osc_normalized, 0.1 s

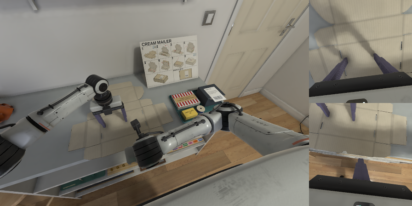R 340 -38 19, 38 0 -93, 0 -100 0, 0. L 531 76 15, 0 0 -100, 1 -100 0, 104. Base. Head -18 48. Camera 142 -24 544, 64 -21 -74, -31 -95 0

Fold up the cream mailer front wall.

[0.021, 0.003, -0.049, 0.000, 0.000, 0.000, 1.00, 0.000, 0.000, 0.000, 0.000, 0.000, 0.000, -0.63, 0.000, 0.000, 0.000, 0.000, 0.000]
